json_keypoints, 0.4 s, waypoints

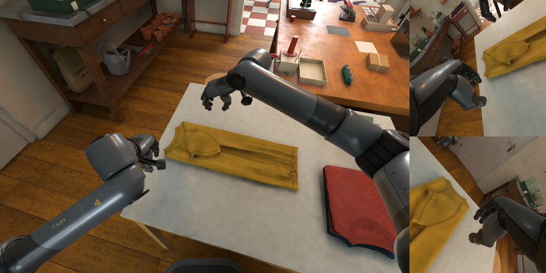R 636 -44 877, 21 -8 -97, 25 97 -3, 36, tips 17 20 123, 26 72 125, 6 73 125, -15 73 121. L 425 162 852, 0 0 -100, -100 0 0, 36, tips 17 -21 124, 26 -73 124, 6 -73 125, -15 -73 121. Base. Head 0 52. Camera 126 0 1353, 62 0 -79, 0 -100 0
{"right": {"points": [610.9, -34.4, 993.9, 629.6, -71.3, 877.9, 643.3, -17.3, 876.3], "thumb": [16.8, 20.3, 123.4], "index": [25.8, 72.2, 124.7], "middle": [5.6, 73.0, 125.0], "ring": [-14.9, 72.8, 120.6]}, "left": {"points": [425.5, 161.3, 971.5, 397.1, 161.9, 851.6, 453.0, 161.7, 851.4], "thumb": [16.7, -20.5, 123.6], "index": [25.9, -73.0, 124.2], "middle": [5.6, -73.0, 124.6], "ring": [-14.9, -72.8, 121.4]}, "base": [0.0, 0.0, 0.000], "head": [-0.001, 0.906]}

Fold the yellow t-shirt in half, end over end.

{"right": {"points": [617.3, -28.8, 1005.7, 607.0, -57.2, 886.2, 623.9, -3.6, 885.3], "thumb": [16.6, 20.2, 123.4], "index": [25.9, 72.2, 124.7], "middle": [5.6, 73.5, 124.9], "ring": [-14.8, 72.0, 120.6]}, "left": {"points": [425.4, 161.2, 971.9, 397.1, 161.8, 852.0, 453.0, 161.6, 851.8], "thumb": [16.7, -20.6, 123.2], "index": [26.0, -73.0, 124.2], "middle": [5.6, -73.1, 124.4], "ring": [-14.8, -72.4, 121.3]}, "head": [0.001, 0.906]}
